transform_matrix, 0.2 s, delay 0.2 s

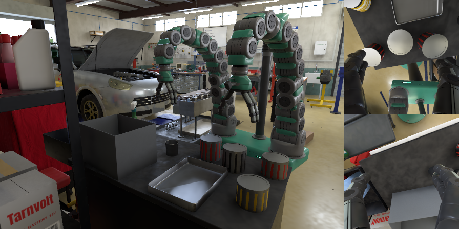R 561 -211 220, -1 2 -100, 3 100 2, 119, tips 0 -69 146, 12 67 147, -12 67 147. L 559 214 221, 0 0 -100, 0 -100 0, 126, tips 0 75 145, 12 -74 147, -12 -74 147. Camera 1263 669 424, -63 -74 -24, -76 65 0
right matrix: -1.000 0.028 -0.010 0.561 0.028 0.999 0.017 -0.211 0.011 0.017 -1.000 0.220; gripper: 0.119; thumb: 0.000 -0.069 0.146; index: 0.012 0.067 0.147; middle: -0.012 0.067 0.147
left matrix: 1.000 0.000 -0.001 0.559 0.000 -1.000 0.000 0.214 -0.001 0.000 -1.000 0.221; gripper: 0.126; thumb: 0.000 0.075 0.145; index: 0.012 -0.074 0.147; middle: -0.012 -0.074 0.147

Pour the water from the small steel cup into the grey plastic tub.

right matrix: -0.938 0.332 -0.105 0.579 0.309 0.932 0.188 -0.181 0.160 0.144 -0.977 0.200; gripper: 0.095; thumb: 0.000 -0.056 0.146; index: 0.012 0.057 0.147; middle: -0.012 0.057 0.147
left matrix: 1.000 0.000 0.000 0.559 0.000 -1.000 0.000 0.214 0.000 0.000 -1.000 0.221
